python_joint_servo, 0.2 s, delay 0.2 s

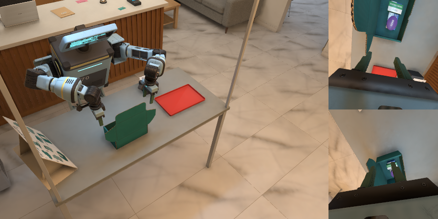R joints 147 22 -121 81 -54 78 -40, 552 -134 1075, -2 6 -100, -100 6 3, 43. L joints 119 36 -76 85 98 -104 -37, 545 202 1079, -4 -9 -99, -100 -4 4, 64. Torso joints 429. Base. Camera 1581 -467 2178, -57 44 -70, 58 81 4
right.servo_j([2.565, 0.386, -2.119, 1.415, -0.935, 1.362, -0.691])
right.gripper.move(0.043)
left.servo_j([2.074, 0.632, -1.325, 1.485, 1.706, -1.821, -0.640])
left.gripper.move(0.064)
torso.move(0.429)
base.move(0.000, 0.000, 0.000)

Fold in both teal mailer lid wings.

right.servo_j([2.470, 0.237, -2.138, 1.100, -0.897, 1.380, -0.494])
left.servo_j([2.061, 0.520, -1.337, 1.220, 1.638, -1.803, -0.806])
left.gripper.move(0.058)
